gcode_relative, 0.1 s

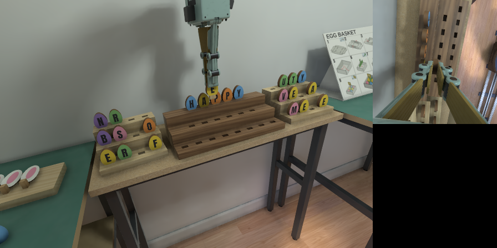R 917 -18 997, 0 -1 -100, -100 1 0, 10. Base. Camera 370 234 1144, 86 -24 -44, -32 -94 -11

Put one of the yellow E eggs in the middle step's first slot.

G91 G1 X-3.1 Y18.8 Z-11.4 A0.0 B0.0 C0.0 S0.0
